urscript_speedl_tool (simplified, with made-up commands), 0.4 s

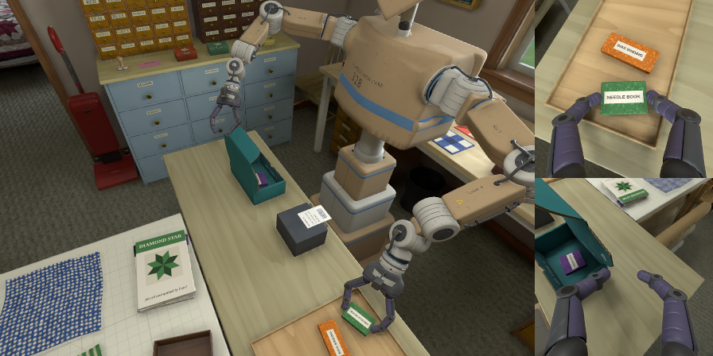R -164 637 901, -21 67 -71, -96 0 28, 39, tips 0 -28 146, 0 28 147. L 232 753 282, -41 79 -45, -74 0 67, 65, tips 0 41 146, 0 -41 146. Base. Camera 781, 0 70 71, 100 0 0

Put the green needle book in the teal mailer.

right: speedl(in_tool([0.000, -0.001, -0.001, 0.00, 0.00, 0.00]), a=5)
right: rq_move(177)
right: set_thumb([0.000, 0.000, 0.000])
right: set_index([0.000, 0.000, 0.000])
left: speedl(in_tool([0.086, 0.062, -0.151, -0.09, 0.00, 0.09]), a=5)
left: rq_move(155)
left: set_thumb([0.000, 0.000, 0.000])
left: set_index([0.000, 0.000, 0.000])
set_base([0.000, 0.000, 0.000])
